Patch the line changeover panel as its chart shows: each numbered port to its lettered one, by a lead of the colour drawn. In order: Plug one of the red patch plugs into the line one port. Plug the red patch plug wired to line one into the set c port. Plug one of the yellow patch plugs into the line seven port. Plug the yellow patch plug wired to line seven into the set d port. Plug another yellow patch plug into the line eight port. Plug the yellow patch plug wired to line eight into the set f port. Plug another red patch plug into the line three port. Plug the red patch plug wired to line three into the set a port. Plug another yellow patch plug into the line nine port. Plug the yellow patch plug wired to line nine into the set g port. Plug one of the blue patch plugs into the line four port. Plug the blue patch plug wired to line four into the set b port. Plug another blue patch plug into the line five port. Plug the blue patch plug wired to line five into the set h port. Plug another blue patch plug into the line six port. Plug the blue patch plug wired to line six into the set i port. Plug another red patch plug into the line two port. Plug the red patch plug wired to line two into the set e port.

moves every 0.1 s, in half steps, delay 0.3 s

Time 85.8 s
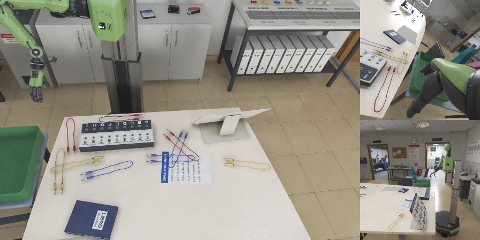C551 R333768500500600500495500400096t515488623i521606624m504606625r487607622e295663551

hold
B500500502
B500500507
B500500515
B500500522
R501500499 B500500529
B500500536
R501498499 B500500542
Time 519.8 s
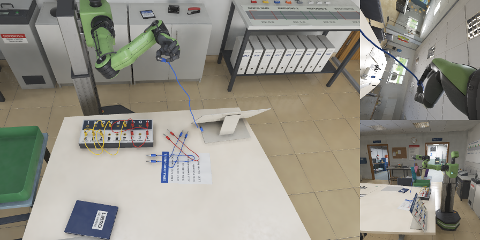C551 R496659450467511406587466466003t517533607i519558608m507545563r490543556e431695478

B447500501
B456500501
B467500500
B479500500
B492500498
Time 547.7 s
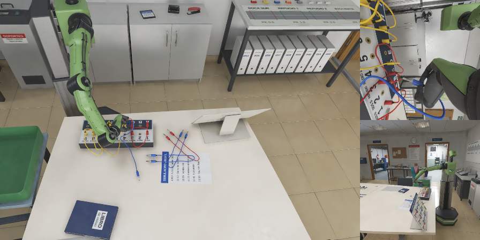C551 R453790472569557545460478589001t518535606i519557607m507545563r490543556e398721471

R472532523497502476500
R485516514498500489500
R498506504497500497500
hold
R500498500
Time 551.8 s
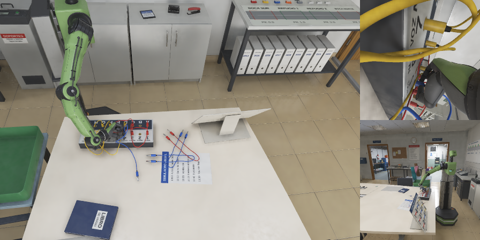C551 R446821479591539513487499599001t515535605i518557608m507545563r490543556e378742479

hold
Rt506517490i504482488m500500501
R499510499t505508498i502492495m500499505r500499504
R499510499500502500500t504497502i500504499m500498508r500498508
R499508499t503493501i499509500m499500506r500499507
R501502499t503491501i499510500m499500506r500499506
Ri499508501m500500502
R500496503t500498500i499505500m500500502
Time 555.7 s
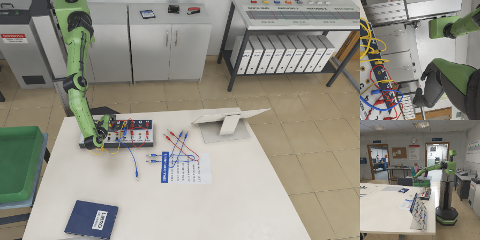C551 R438781465557563553466460585013t517527606i517567607m506543574r490540566e395720471

R529478481499534564500
R527478482502538561500
R526480484502540558500
R527480482502544558500
R527480482504548557500
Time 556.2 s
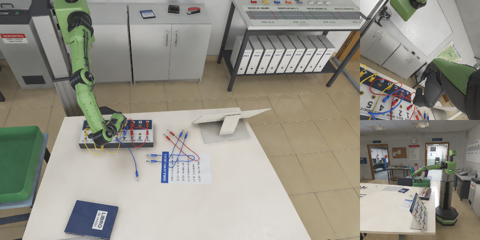C551 R445775459520588542516454587013t517527606i517567607m506543574r490540566e404713471

R530480483505550553500
R530480483507550548500
R529480484507548543500
R527482485506542536500
R522486488505534526500
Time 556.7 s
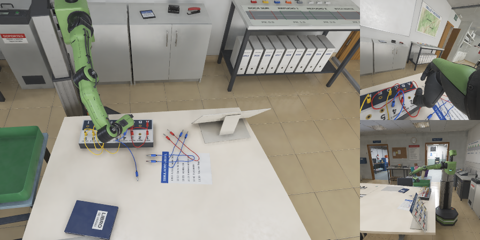C551 R452769454490589544571475566013t517527606i517567607m506543574r490540566e409710472

R514490492505524517500
R509496497503514509500
hold
R500500500
hold
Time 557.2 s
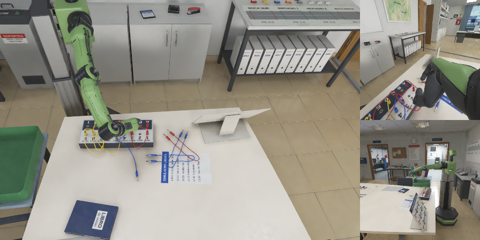C551 R458765451483583554592494539013t517527606i517567607m506543574r490540566e411708472

hold
B504500498
B512500496
B521500494
B529500493
B537500491
B545500488
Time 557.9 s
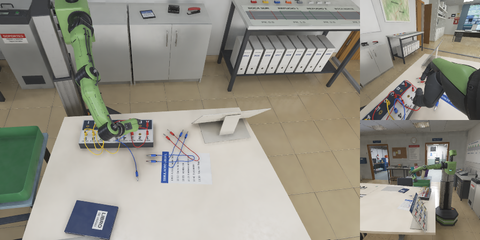C551 R458765451484583554593494537013t517527606i517567607m506543574r490540566e412708473

B551500485
B556499482
B561499480
B564499480
B567499479
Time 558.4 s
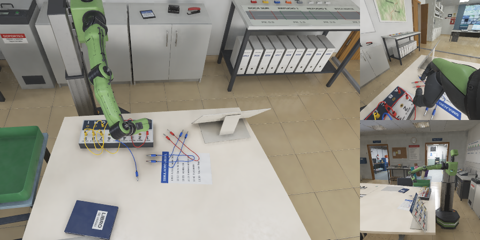C551 R473765453486583554594494533013t517527606i517567607m506543574r490540566e428708476

B569499478
B570499478
R500500500 B569499477
B567499478
B564499479
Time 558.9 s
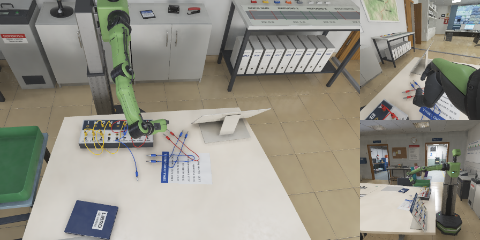C551 R497765454491583555596494526013t517527606i517567607m506543574r490540566e453708481

B561499480
B556499482
B550499484
R499498501 B544499486
B537499489
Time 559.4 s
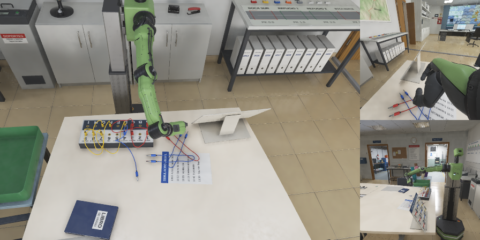C551 R520765453495583556598494518013t517527606i517567607m506543574r490540566e479708483

B529499492
B520500495
B512500497
B504500496
B500500487
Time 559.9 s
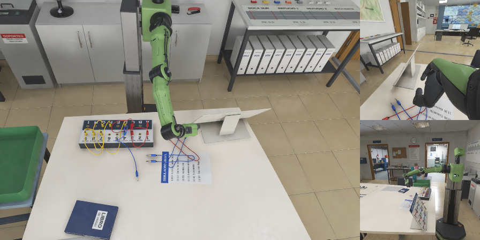C551 R535765451498583556599494513013t517527606i517567607m506543574r490540566e495708483

B499500471
R494500500 B500500453
B500500441
B500500435
R497498500 B500500434
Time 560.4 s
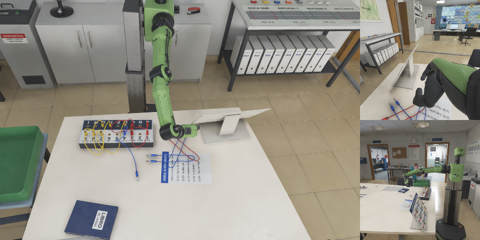C551 R531765449500583556599494509013t517527606i517567607m506543574r490540566e493708483

R499498501 B500500437
B500500445
B500500458
B500500475
R504500502
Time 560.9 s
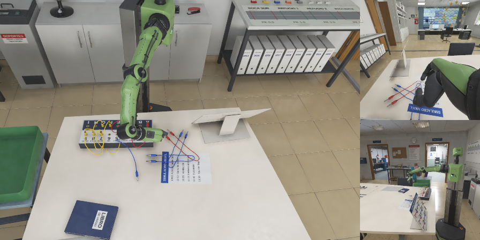C551 R491765439514583554599494485013t517527606i517567607m506543574r490540566e462708482

R507500502
hold
hold
hold
R502522493500510503500
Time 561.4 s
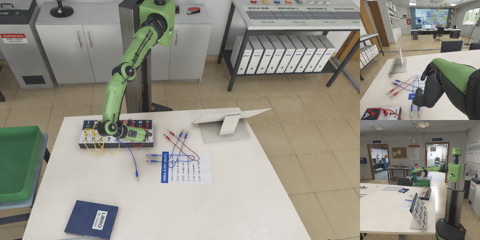C551 R477765439518583553597494477013t517527606i517567607m506543574r490540566e451708483

R509548483497524506500
R511576473497538508500
R511594465495550510500
R511602459494558511500
R513600458494562511500
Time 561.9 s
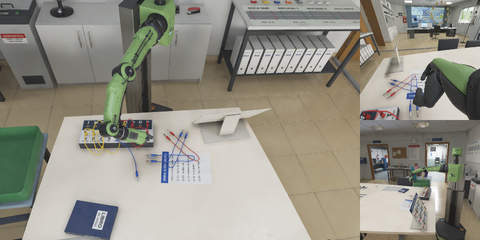C551 R478771437521583551595496469013t517527606i517567607m506543574r490540566e450709484

R513590455493564510500
R513580455491564508500
R511566454490564504500
R511554454489566502500
R510544458489566500500
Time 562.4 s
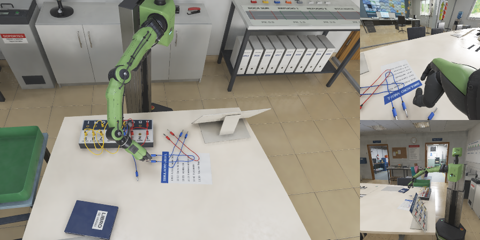C551 R482796426535588533566502425013t517527606i517567607m506543574r490540566e444716488

R508534462487568498500
R502524468487570495500
R498518477489570494500
R489516491489570491500
R480518505489570488500
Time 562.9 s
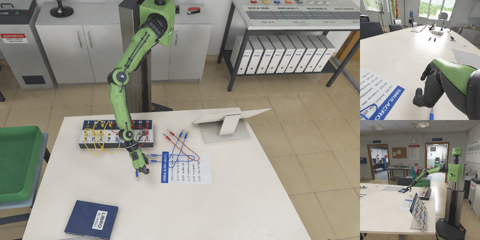C551 R485810414544590500511495401013t517527606i517567607m506543574r490540566e442724491

R468524522492572488500
R459530538492572491500
R453534558493572493500
R450536572493570493500
R448534579494562497500
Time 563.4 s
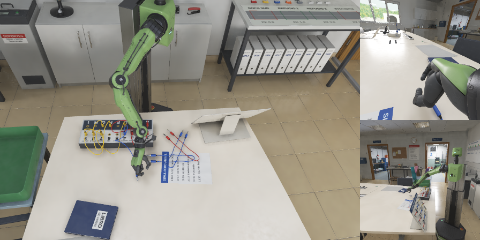C551 R481816411540584463446489417013t517527606i517567607m506543574r490540566e440733496

R451530576496552501500
R463522562497540503500
R474516546498528504500
R487508524500514503500
R496502507
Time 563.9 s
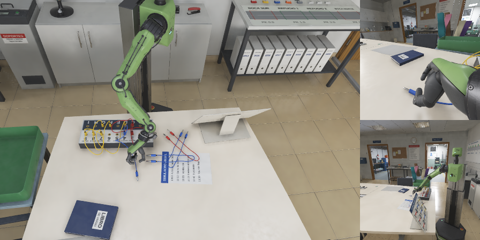C551 R466825429514579441408488463013t517527606i517567607m506543574r490540566e440746505

hold
hold
R505510487500500494500
R508520473500500489500
R512526464502502490500
R514526459506502495500
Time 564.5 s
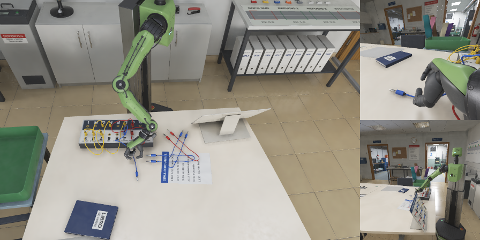C551 R463827435505579439404487475013t517527606i517567607m506543574r490540566e440749507

R515524464506502497500
R511520471506502497500
R508516476506500497500
R506512480
R505512485503500497500
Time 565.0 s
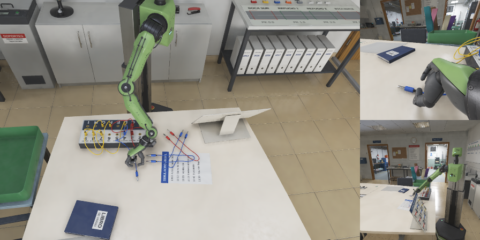C551 R466833426509581441403494477013t517527606i517567607m506543574r490540566e449755507

R505512487503502497500
R503514492503502497500
R502514493504500499500
R500516494504500499500
R502514496503500497500
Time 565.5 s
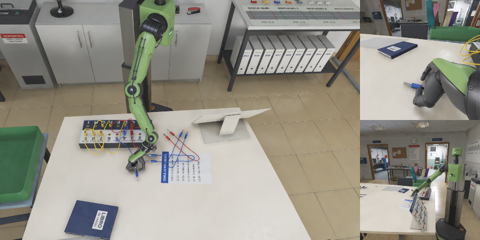C551 R468838421511583445403498477013t517527606i517567607m506543574r490540566e458757506

R501510499
hold
Rt500499500
R499502501500500500500t500502499i500497499m500500499r500500499
Rt500505498i501494498m500500497r500500497
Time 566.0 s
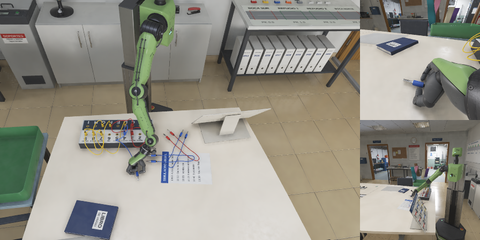C551 R468841419512584447403500477013t517527606i517567607m506543574r490540566e464758505

Rt500506499i501493498
R501500501m500500497r500500497
Rt500503500i500497500m500500497r500500497
Rm500500497
Ri500500501m500500497r500500497
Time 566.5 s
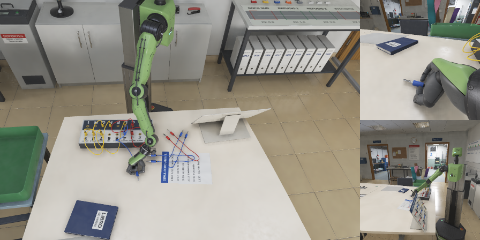C551 R468841420512584448403500477006t517531604i518562606m506543572r490540564e464758506

Ri500499501m500500497
Rt500501501
Rt500498501i500501501m500500501r500500501
Rt500495503i499505501m500500506r500500505
Rt500494501i499506501m500500506r500499506
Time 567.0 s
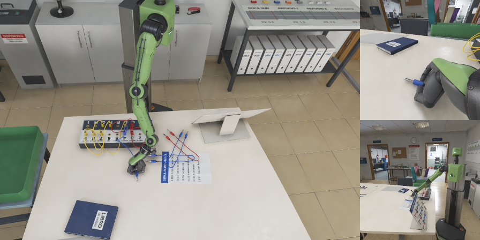C551 R468841420512584447403500477003t518534605i518560606m506543567r490540559e464758506

Rt500494501i499506500m500500506r500500506
Rt499495501i499504501m500500502r500500504
Ri499503501m500500502r500501503
hold
Rt499498500
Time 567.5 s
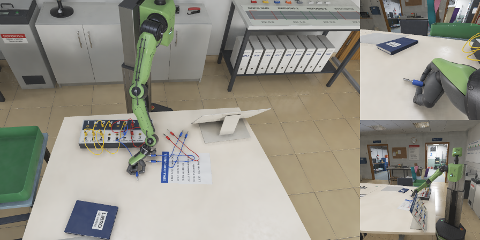C551 R468841420513584447403500477011t518529606i518565607m506543572r490540565e464758506

hold
R500498500
R499484501497500503500t499500500i500499500r500500499
R497470506494500505500t500504499i501496498m500500499r500500497
R494462522490500507500t501507498i501493497m500500497
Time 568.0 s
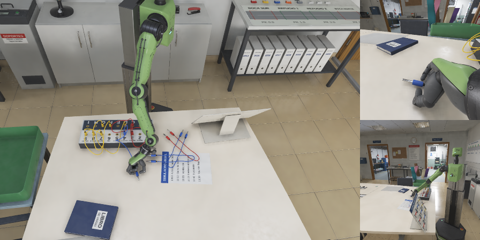C551 R468841420512584447403500477014t517526606i517567608m506543574r490540568e464758506

R490460539489498505500t501501500i500501500m500500499r500500499
R488464552490496504500t500498501i499503502m500500501r500500501
R488470555493496504500
R489476546497498506500
R493482534498500507500
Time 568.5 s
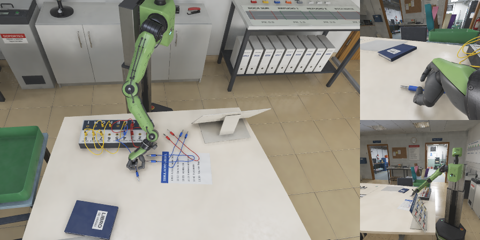C551 R467834424509581442403494477008t518530605i518563606m506543572r490541565e452755506

R497490517
hold
hold
R505510485502494496500
R508520471503490492500
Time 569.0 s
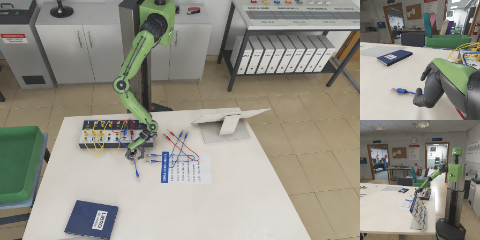C551 R464827435506579439404489476013t517527606i517567608m506543574r490541566e441750508

R511524462504492493500
R511526459507494496500
R511522462506496497500
R508518471504498499500
R505514476504500499500
